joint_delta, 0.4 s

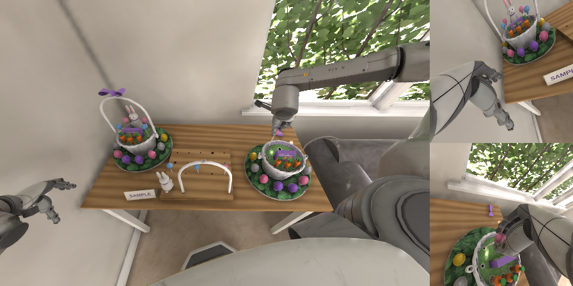R joints 90 87 -102 120 -120 81 -62, 502 -427 261, 0 0 -100, 50 -87 0, 23, tips 15 30 134, 26 69 136, 7 70 136, -11 45 66. L joints -12 58 0 134 38 -72 35, 465 441 185, 0 0 -100, -100 0 0, 104, tips 9 10 133, 25 -112 135, 6 -113 135, -11 -113 131. Torso joints 785. Base. Head -17 49. Camera 129 -23 721, 63 -19 -75, -29 -96 0

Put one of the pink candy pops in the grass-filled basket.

R458641484500458405399485t500504499i500499500m500497499r500500500 L502500498498500499500500 B500500500 E501500
